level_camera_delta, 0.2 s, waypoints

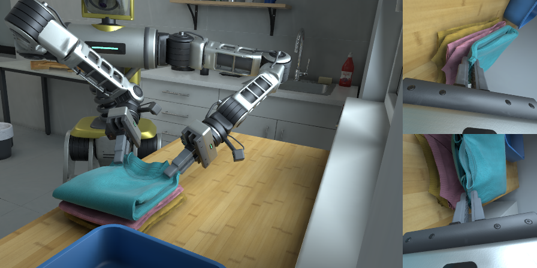R -170 321 744, 6 56 -83, -24 -80 -55, 7. L -46 322 690, -63 56 -53, -24 -80 -56, 7. Base. Camera 386, 2 31 95, 100 -6 0

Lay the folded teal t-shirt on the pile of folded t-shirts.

R499497497500500500513 L498496497500500500513 B500500500
